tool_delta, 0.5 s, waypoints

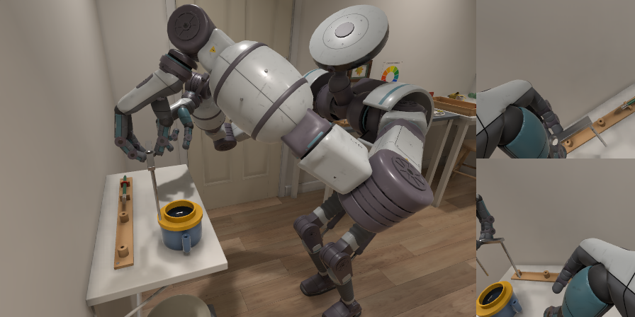R -183 313 778, 24 71 -66, -94 1 -34, 12, tips 21 35 153, 23 81 155, 9 54 93. L -190 231 548, 3 100 0, 95 -3 32, 15, tips 22 -40 153, 30 -76 154, 5 -77 155. Base. Camera 1352, 0 42 91, 100 -1 0

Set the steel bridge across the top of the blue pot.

R500500500500500500499t500500500i500500500m500500500 L485549524497500500485t501488496i500508497m501507497 B501500500
